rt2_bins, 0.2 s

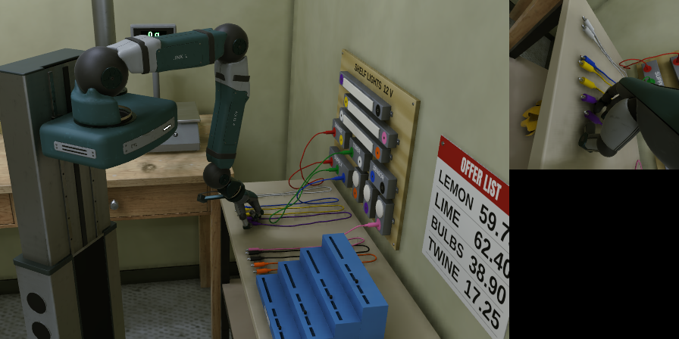R 273 376 -1, 37 -2 -93, 4 100 0, 11, tips 18 28 107, 18 66 108, 7 44 74. Base. Camera 879 -1002 854, -37 83 -41, 91 41 2

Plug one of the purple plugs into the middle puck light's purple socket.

0 128 128 128 128 128 128 223 128 128 128 128 128 128 128 128 128 128 128 128
